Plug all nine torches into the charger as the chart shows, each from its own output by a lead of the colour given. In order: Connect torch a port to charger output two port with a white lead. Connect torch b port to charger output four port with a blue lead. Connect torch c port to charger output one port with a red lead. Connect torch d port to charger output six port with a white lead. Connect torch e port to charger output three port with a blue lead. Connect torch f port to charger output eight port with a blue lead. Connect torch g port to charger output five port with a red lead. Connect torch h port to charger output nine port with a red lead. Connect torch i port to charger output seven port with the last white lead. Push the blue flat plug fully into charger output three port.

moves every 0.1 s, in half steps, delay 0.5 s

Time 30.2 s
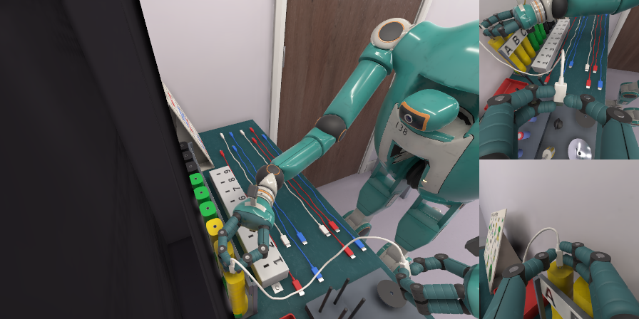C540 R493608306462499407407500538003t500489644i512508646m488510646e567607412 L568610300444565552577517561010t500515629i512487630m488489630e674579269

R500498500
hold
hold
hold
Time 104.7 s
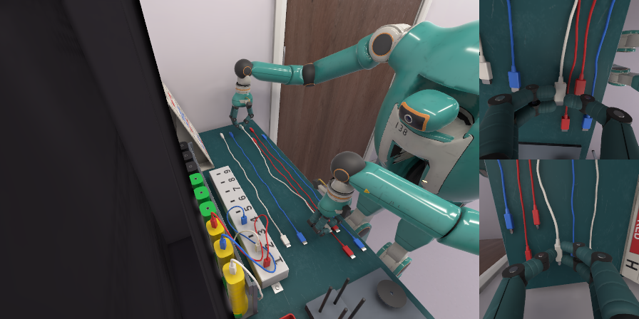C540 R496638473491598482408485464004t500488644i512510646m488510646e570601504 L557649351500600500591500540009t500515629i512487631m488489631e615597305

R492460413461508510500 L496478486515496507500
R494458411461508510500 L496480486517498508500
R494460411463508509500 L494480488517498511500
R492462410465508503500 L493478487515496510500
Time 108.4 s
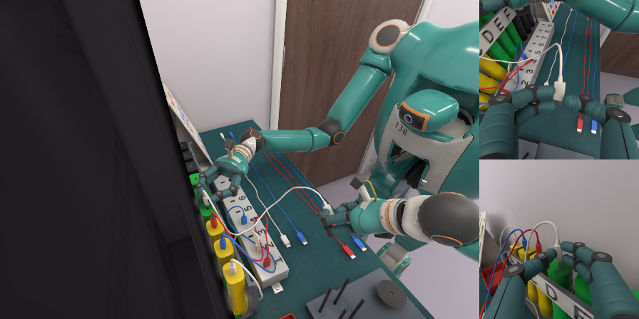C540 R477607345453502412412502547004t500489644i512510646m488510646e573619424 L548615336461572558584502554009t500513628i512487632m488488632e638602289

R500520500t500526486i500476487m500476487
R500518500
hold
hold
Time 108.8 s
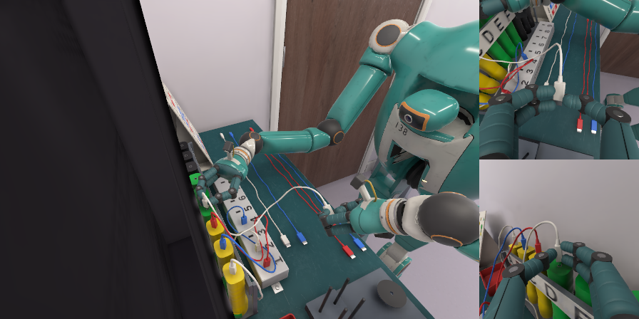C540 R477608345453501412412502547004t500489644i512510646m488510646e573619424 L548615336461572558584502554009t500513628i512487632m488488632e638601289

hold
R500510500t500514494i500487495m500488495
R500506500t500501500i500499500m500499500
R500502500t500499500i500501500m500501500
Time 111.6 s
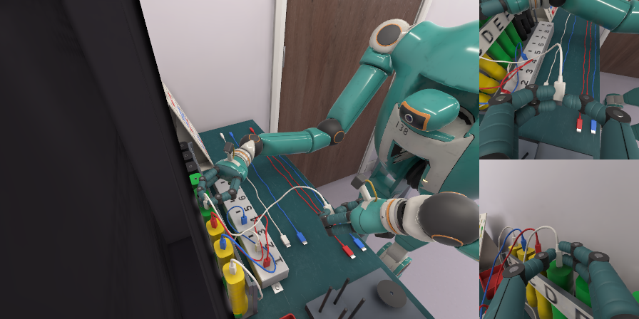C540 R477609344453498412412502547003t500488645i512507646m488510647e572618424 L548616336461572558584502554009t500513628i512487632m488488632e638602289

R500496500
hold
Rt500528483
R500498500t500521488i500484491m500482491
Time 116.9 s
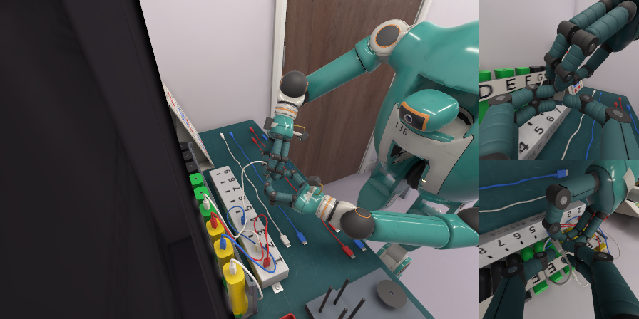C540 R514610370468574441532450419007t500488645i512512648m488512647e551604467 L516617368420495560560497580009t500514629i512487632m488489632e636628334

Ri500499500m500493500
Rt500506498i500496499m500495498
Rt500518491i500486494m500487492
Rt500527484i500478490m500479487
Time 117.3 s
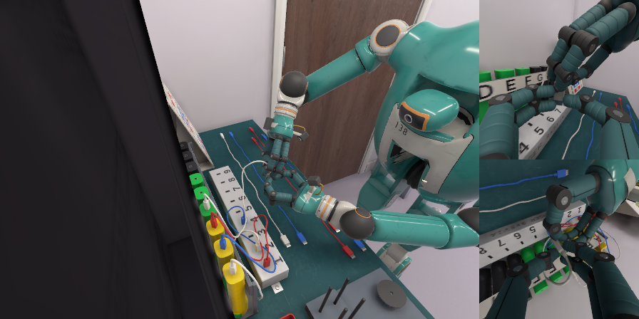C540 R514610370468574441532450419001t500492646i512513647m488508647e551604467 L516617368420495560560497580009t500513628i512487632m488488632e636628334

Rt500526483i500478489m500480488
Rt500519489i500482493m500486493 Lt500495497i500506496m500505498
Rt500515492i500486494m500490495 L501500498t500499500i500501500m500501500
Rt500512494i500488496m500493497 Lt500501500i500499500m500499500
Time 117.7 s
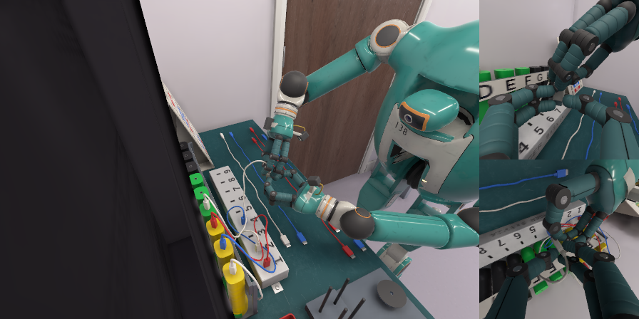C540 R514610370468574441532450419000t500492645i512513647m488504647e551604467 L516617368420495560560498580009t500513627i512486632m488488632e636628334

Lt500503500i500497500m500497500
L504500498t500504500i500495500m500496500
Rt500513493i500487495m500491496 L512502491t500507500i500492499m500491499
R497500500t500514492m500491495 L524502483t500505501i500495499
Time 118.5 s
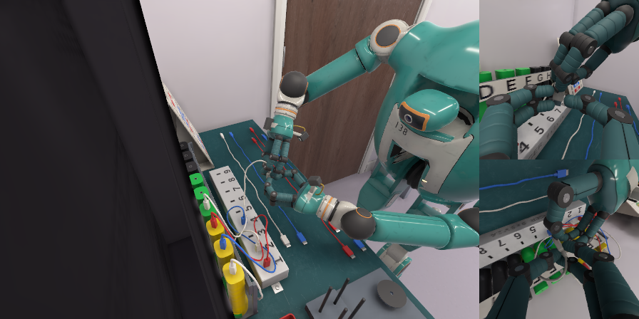C540 R514611370468575441532450419000t500495645i512512647m488501645e551604467 L517617367420495560560498580015t500516628i512483632m488485632e638628333

R432506515500536503500 L538500474474506482500
R430510514500536503500 L532500479469506478500
R439520513500532503500t500514493i500488495m500491496 L528500481466506478500
R451532510500526503500t500517490i500485493m500489494 L529502482465506477500
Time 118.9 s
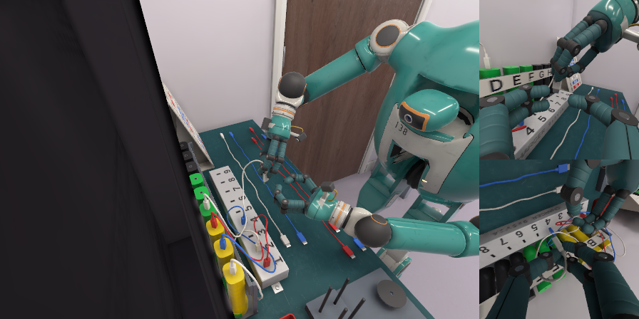C540 R510611371464574444526450417000t500495645i512512647m488501645e551604466 L525618361421499561561499579024t500521629i512480631m488479631e646630326

R468552508500518503500 L529502482466506476500
R481564505500510503500t500513493i500489495m500493496 L529502482466506476500
R493568502m500493496 L528502481467506477500
R500562500500502500500i500488496 L528500481466504478500
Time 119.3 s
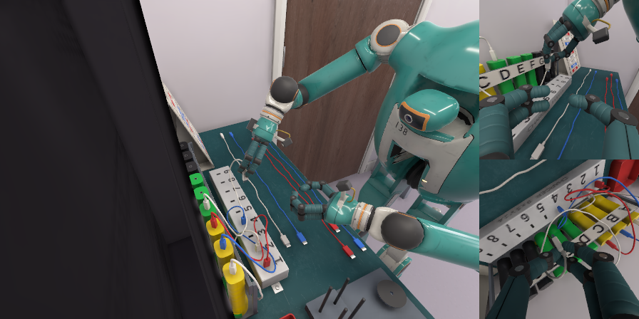C540 R495613375450574455505451413000t500495645i512512646m488500645e550603462 L534618355424524561564507577025t500521629i512480631m488479631e648625312

R500544500i500488496 L525502484468504480500
R500526500 L520502488475504483500
L515502491483504486500
L509500495489502491500
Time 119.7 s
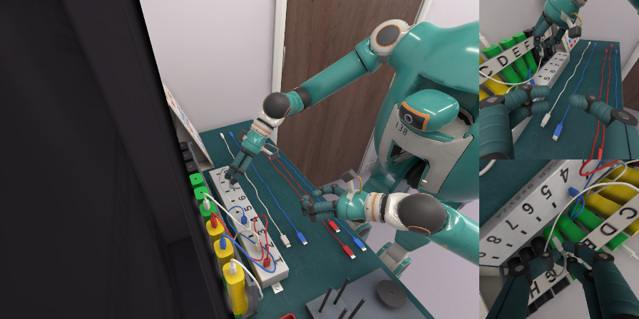C540 R489625377444573462496451413000t500495644i512512646m488500645e554608462 L540620351433551554569515571025t500521629i512480631m488479631e644618302

hold
hold
R503502500504494498500
R504506501509488495500
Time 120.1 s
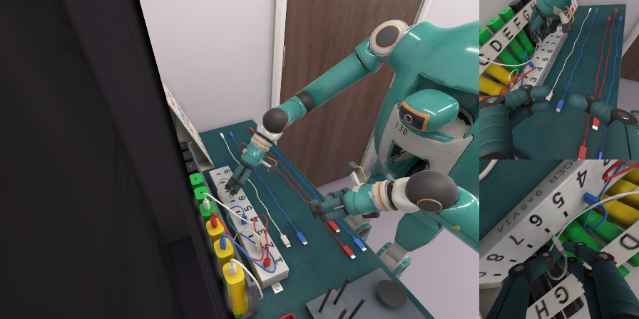C540 R489634377443573462495451413000t500495644i512512646m488501645e556610462 L546621347444571542573520565025t500521629i512480631m488479631e640611296

R503508502512486494500
R502506501512488494500
R497504500507492495500
R496506499
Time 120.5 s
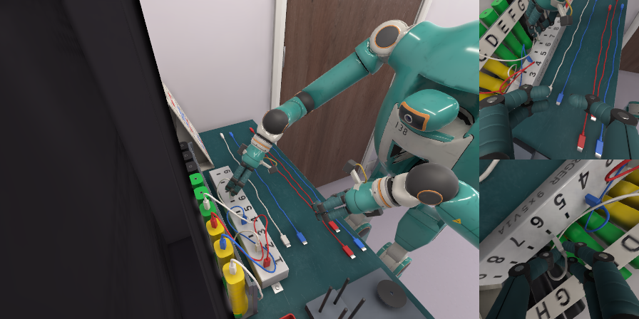C540 R489634377444573462496452413000t500495644i512512646m488501645e556610462 L546621346445573540574520564025t500521629i512480631m488479631e639610296

R494506498500500500500
R495506496
R498506499
R503506502
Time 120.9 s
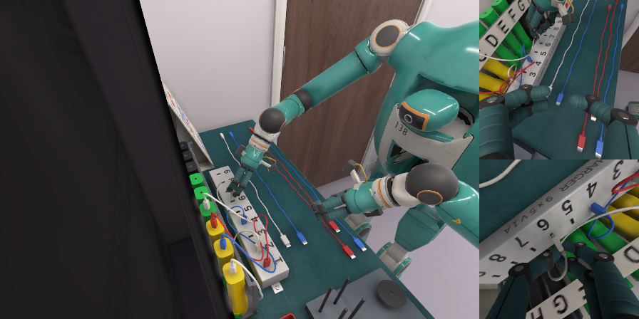C540 R489635377451579463502459409000t500495644i512512646m488501645e553607462 L546620346445573540574520564025t500521629i512480631m488479631e639610296

R502508501
R497510500t500515492i500486494m500490495
R499512502t500518490i500483493m500488494
R500512503t500521488i500481492m500485492
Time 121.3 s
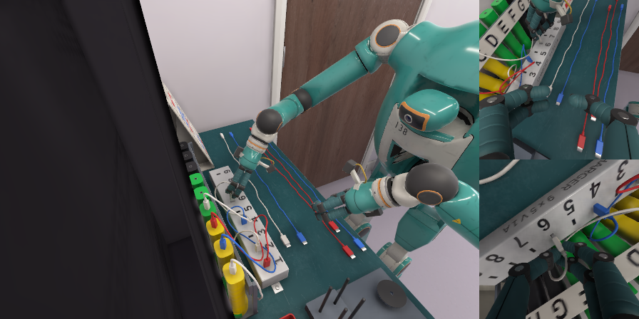C540 R488636376451579463503459409000t500495644i512512646m488501645e553607461 L546620346445573540574520564025t500521629i512480631m488479631e639610296

R500512503t500523486i500479491m500483491
Rt500525483i500477489m500482489
Rt500526482i500475488m500481488
hold
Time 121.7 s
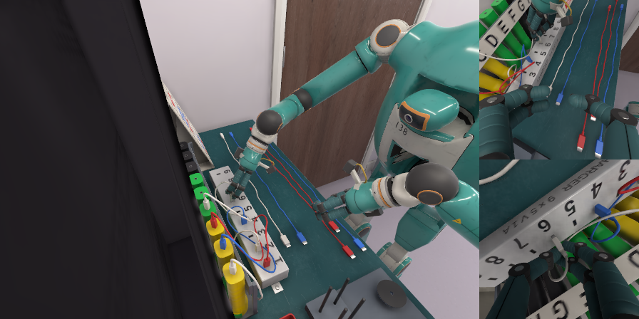C540 R489637376451579463503459409000t500495644i512512646m488501645e553607461 L546620346445573540574520564025t500521629i512480631m488479631e639610296

Rt500525483m500482489
hold
R498514503495502493500
R495520503490504490500
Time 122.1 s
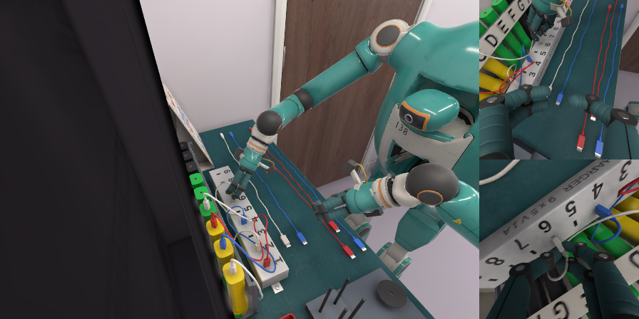C540 R489638377451579462503458409000t500497644i512513646m488499644e554608462 L547621346445573540574520564025t500521629i512480631m488479631e639610296

R496524505493502492500
R499526504498500496500
hold
L498500499
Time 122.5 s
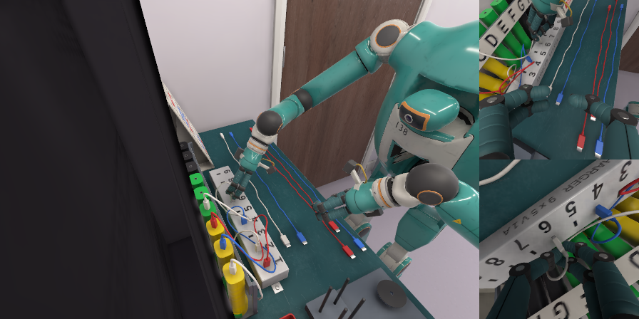C540 R489638377451579462503458409000t500497643i512513646m488499644e554608462 L546621346445573540574520564025t500521629i512480631m488479631e639610296

R499504502
R499496502
R499496502
R500496500
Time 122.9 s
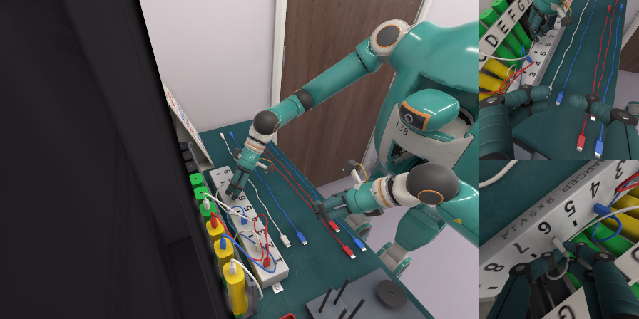C540 R488639377454578458500453412000t500498643i512513646m488499644e555609463 L547621346445573540574520564025t500521629i512480631m488479631e639610296

Rt500520488i500479490m500486492
Rt500514492i500483493m500490495
Rt500510495i500487495m500494497
hold
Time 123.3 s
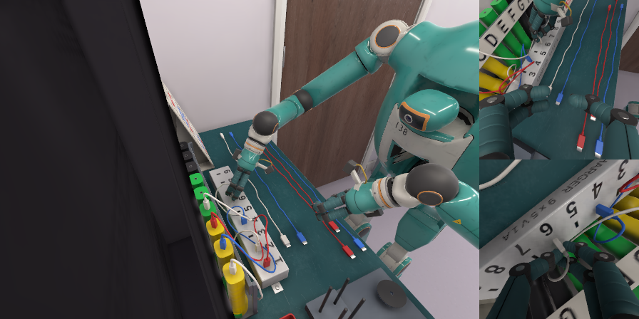C540 R488639377455579459499454411000t500498643i512513647m488499644e554609462 L546621346445573540574520564025t500521629i512480631m488479631e639610296

hold
hold
Rt500509495i500489496m500495497 Lt500499499i500501499m500502499
R500502500t500498499i500497498m500505500 Lt500496499i500503499m500503499
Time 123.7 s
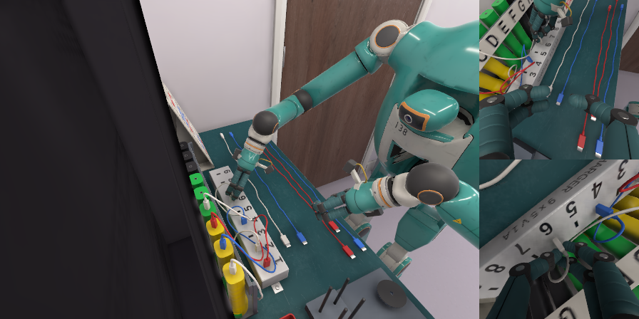C540 R488639377454579459499454411000t500496644i512513647m488500645e554608462 L546620346445573540574521564025t500521629i512480631m488479631e639610296

Rt500486501i500505499m500517501 Lt500499500i500501500m500501500
R501502498t500483502i500508500m500518502 Lt500497499i500503499m500503499
R504502498t500484502i500508500m500519502 Lt500501501i500499500m500499500
R505502497t500492501m500510501
R512494504i500502500m500504500 L498502499497502498500i500499501m500499501
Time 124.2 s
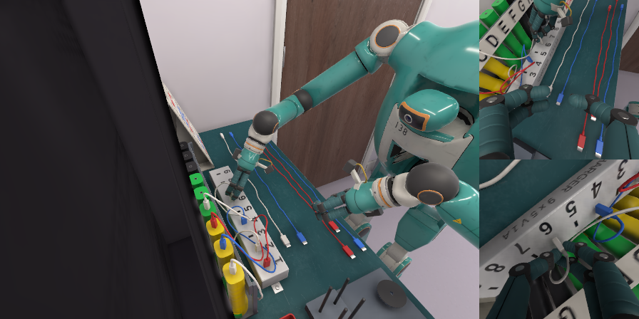C540 R488639377454579459499454411000t500496644i512513647m488500645e554608462 L546620346445573540574521564024t500521629i512480630m488480631e639610296

R519482515 L497504500497502495500
R522472533500504497500t500501499 L494504501492504491500
R524466550499508494500t500505499i500496500m500496500e510504539 L492506501489506489500
R517466572497516490500t500505500m500495500 L490508500486506486500
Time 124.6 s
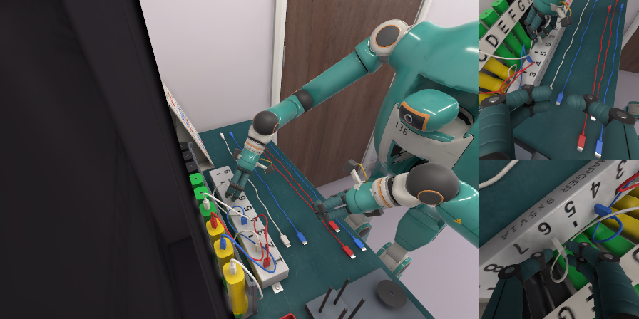C540 R489639377454579459500454411024t500479646i512520646m488519646e554608462 L546620346445573540574520564020t500519629i512482630m488482630e639610296

R508472587496524486500t500504500i500496500m500495500 L488510499485506483500
R496476596494528485500t500503499i500497499m500497499 L488506499485506483500
R488482600494530482500t500512495i500491497m500491497 L490508500484508485500
R485484603495532481500t500503499i500498499m500498499 L490510500484508485500
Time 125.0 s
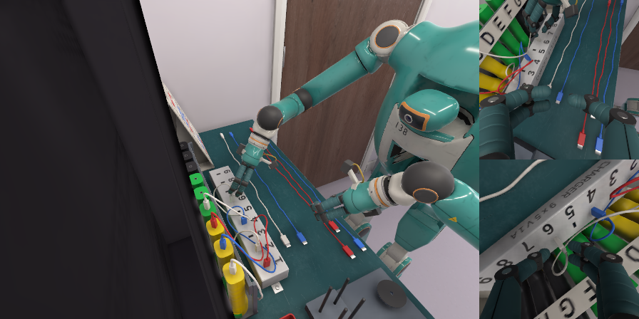C540 R493634381454579460497453412026t500478645i512521646m488522647e556609468 L546621346450577538577520561022t500520629i512481631m488481631e635607296

R485484603495532481500t500507498i500495499m500494499 L488510499485506483500
R485486603495532481500t500494503i500503502m500504502 L487510500485506483500
R485488603495532481500 L490508500484506485500
R485494603498532480500 L490510500484508485500
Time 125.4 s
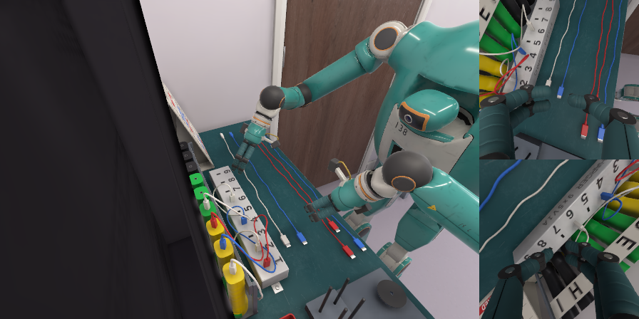C540 R494628401455582465476451416016t500483645i512517646m488516646e559608480 L544623346461587531582517555022t500520629i512481631m488481631e626601297

R485504600500530480500 L490514500484508485500
R486518599504528478500 L490520500486506486500
R486530599509528476500e502488517 L493530499488506486500
R487538594510526475500 L496542499490504487500
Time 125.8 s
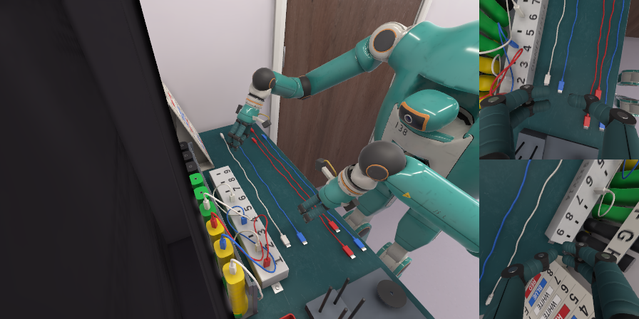C540 R491625424460587471450453428009t500487644i512514646m488513646e562604491 L541626345474594522586513549022t500520629i512481631m488481631e617595300

R487542594513526474500 L497548500490504490500
R486542593513524474500 L497552500489506491500
R487544591511524476500 L499554502490504490500
R489546578510520480500 L499550502492504491500
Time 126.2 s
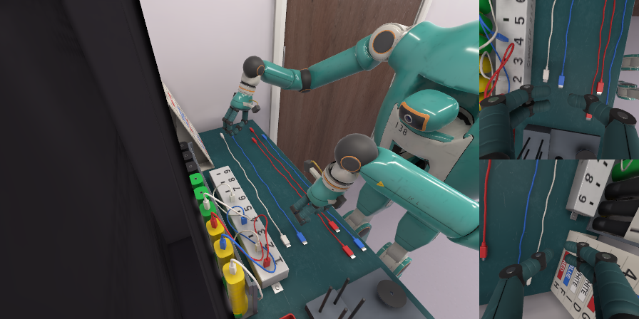C540 R489627447469593480428463441015t500483645i512515646m488516647e564601497 L540630345486598513590508543022t500520629i512481631m488481631e611591305

R491544559508516483500 L499544502492504494500
R494536536506510489500 L500532500494502495500
R498528519 L500520500495502496500
R498514506503502500500 L500510500
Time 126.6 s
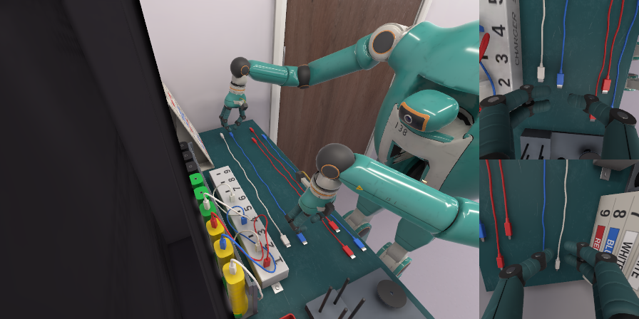C540 R486636468486599492412484455015t500483646i512515646m488516647e562597498 L539641345495600505592503539022t500520629i512481631m488481631e608592310

L500502500500500500500
R501500498
hold
R500504500 L500504500
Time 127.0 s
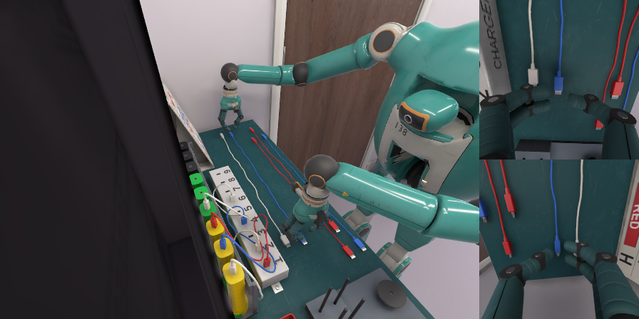C540 R485646480496600498407496463015t500483646i512515646m488516647e560596497 L539650345500600500593500536022t500520629i512481631m488481631e606593314

R500516500499498502500 L500516500
R501530498 L500528500
R501532498 L500530500
R500524500 L498524499
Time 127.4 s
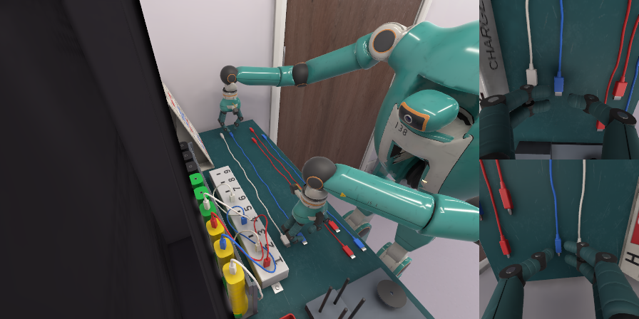C540 R486647480496600499407496464015t500483646i512515646m488516647e560596497 L539650345500600500593500536022t500520629i512481631m488481631e606593314

R500516500 L498518499
R500510500t500504500i500496500m500496500 L500514500t500495500i500504500m500505500
Rt500505500i500495500m500495500 L500508500i500505500
R500508500i500495500m500495500 L500506500t500495500i500505500m500506500
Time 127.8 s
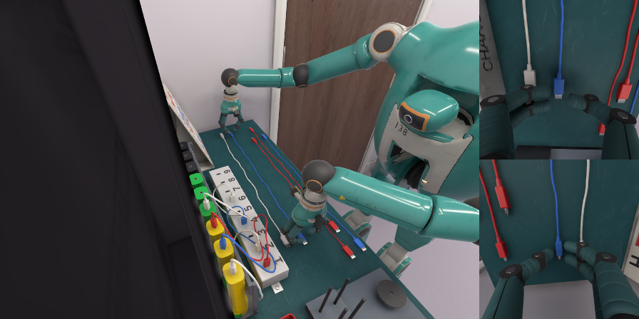C540 R486651480496600498407495463015t500483646i512515646m488516647e561598496 L539654345500600500593500536022t500520629i512481631m488481631e607595315

Rt500505500i500495500m500495500 Lt500497500i500505500m500506500
Rt500501500i500499500m500499500 Lt500497500i500505500m500506500
Rt500512495i500491496m500491496 Lt500501499i500501500m500501499
Rt500523488i500482491m500482491 Lt500497497i500503498m500503497
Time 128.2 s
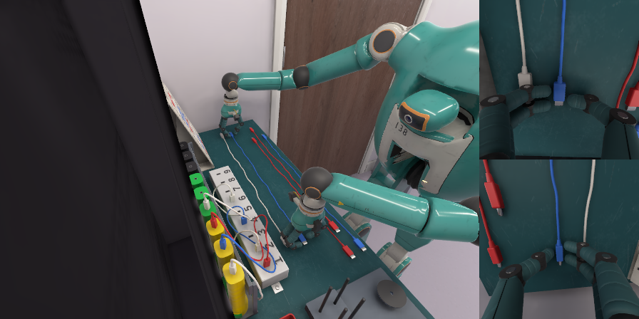C540 R486653480496600499407495463013t500484645i512514647m488514647e561599496 L539657345500600500593500536018t500518629i512482631m488483631e607595316

Rt500530481i500477487m500477487 Lt500493495i500505497m500506496
Rt500528483 Li500506497m500506496
Ri500477488 Lt500495498i500504499m500505499
Lt500497498i500503499m500503499
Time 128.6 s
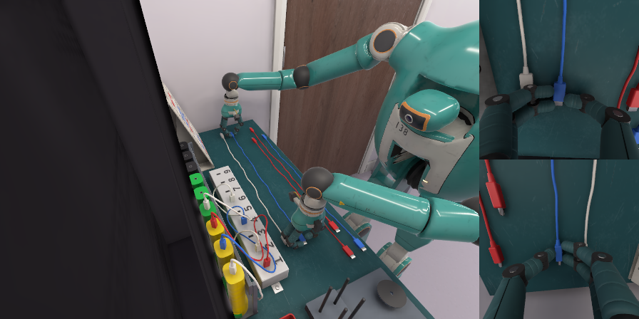C540 R486653481496600499407496463008t500486646i512512647m488512647e561599496 L539657345499600500593501536011t500515630i512486631m488488632e607595316

L502502501t500499500i500501500m500501500
L502500501t500501500i500499500m500499500
L500500500t500502500i500498500m500498500
Lt500504500i500496500m500496500
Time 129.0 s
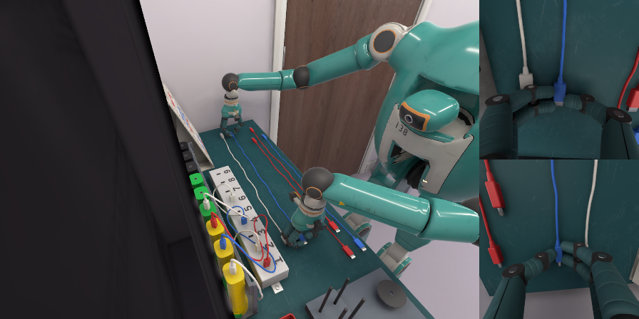C540 R486654481496600499407496463004t500489644i512510646m488510646e561599496 L539657345499600500593501536010t500514628i512487629m488489630e607596316

L500504500t500505500i500495500m500495500
L500508500t500495501i500503501m500504501
Li500503502m500504501
Li500503501
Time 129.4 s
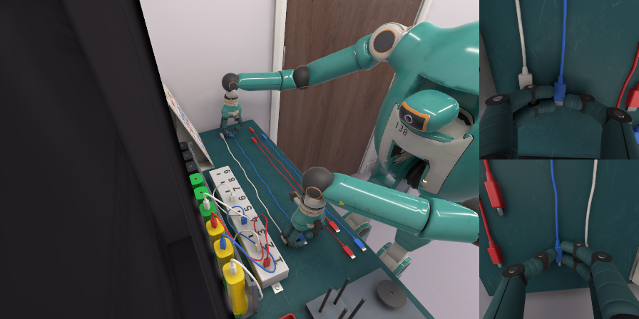C540 R486654481496600499407496463004t500489644i512510646m488510646e561599496 L539657345500600500593500536012t500516629i512485630m488488630e607596316

Lt500500499i500499500m500501499
Lt500497497i500502499m500504498
L500508500t500493495i500505498m500507496
Lt500491494i500507497m500508495
